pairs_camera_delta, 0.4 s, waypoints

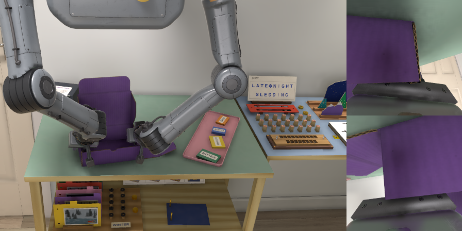R -142 69 1489, -28 3 96, -96 7 -28, 2. L -341 110 1433, -36 30 88, -93 -5 -37, 22. Base. Camera 870, 8 -86 -50

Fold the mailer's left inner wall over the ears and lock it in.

R: position x=-2 y=+4 z=+1 rotation rx=-1.0 ry=-0.3 rz=-0.4 grip=+3 | L: position x=-4 y=+12 z=+7 rotation rx=+2.3 ry=-0.2 rz=+0.9 | base forward=+0 left=+0 turn_left=+0.0
